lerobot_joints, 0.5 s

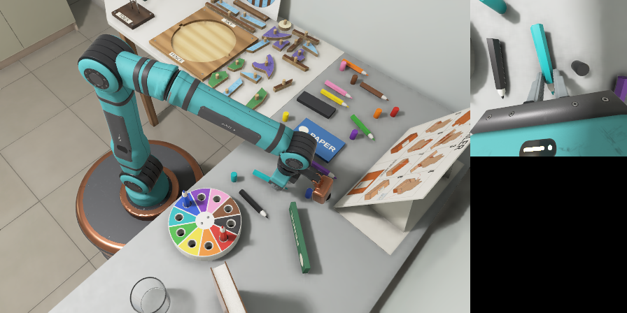R joints -3 1 109 2 81 12, 605 41 24, -19 3 -98, 15 99 0, 19. Base. Camera 704 -513 1027, -22 50 -84, 92 39 -1
{"j1.pos": -3.4, "j2.pos": 0.8, "j3.pos": 109.0, "j4.pos": 2.4, "j5.pos": 81.0, "j6.pos": 11.5, "grip.pos": 17, "forward.pos": 0.0, "left.pos": 0.0, "turn_left.pos": 0.0}

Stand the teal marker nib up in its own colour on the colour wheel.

{"j1.pos": 1.7, "j2.pos": -8.1, "j3.pos": 110.7, "j4.pos": 5.0, "j5.pos": 75.2, "j6.pos": -0.1, "grip.pos": 12, "forward.pos": 0.0, "left.pos": 0.0, "turn_left.pos": 0.0}
